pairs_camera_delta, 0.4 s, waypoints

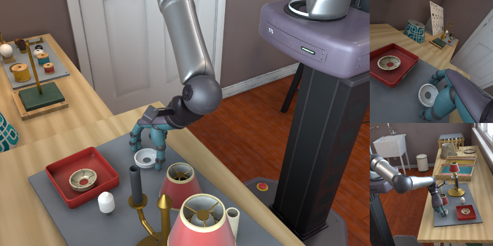R -89 76 861, -19 87 46, -65 -46 60, 73, tips 15 2 125, 23 90 125, 6 91 125, -10 40 66, -22 39 60. Base. Camera 608, 0 -80 -60

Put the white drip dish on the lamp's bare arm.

position x=+0 y=-1 z=-1 rotation rx=-0.2 ry=+0.2 rz=+0.0 grip=-14 thumb thumb_x=+0 thumb_y=+6 thumb_z=+0 index index_x=+0 index_y=-10 index_z=+0 middle middle_x=+0 middle_y=-8 middle_z=+0 ring ring_x=+0 ring_y=+0 ring_z=+0 little little_x=+0 little_y=+0 little_z=-1 | base forward=-1 left=+0 turn_left=+0.0
